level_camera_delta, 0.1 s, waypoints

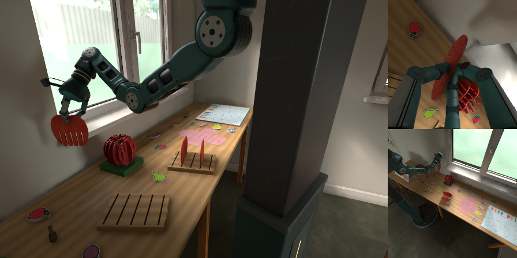R -468 277 767, -42 91 3, 6 0 100, 0, tips 0 -11 152, 5 3 151, -5 3 151. Base. Camera 1353, 0 38 92, 100 -1 0

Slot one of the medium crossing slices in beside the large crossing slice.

R501499500500500500524t500524485i474485479m526485477 B503500434
